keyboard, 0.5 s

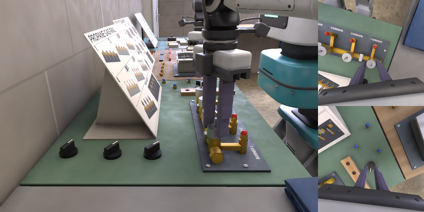R 161 257 979, 0 100 0, 63 0 78, 26. L 113 243 478, 0 100 0, 37 0 -93, 40. Base. Camera 316, -1 37 93, 100 3 0

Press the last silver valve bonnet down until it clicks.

L> r16
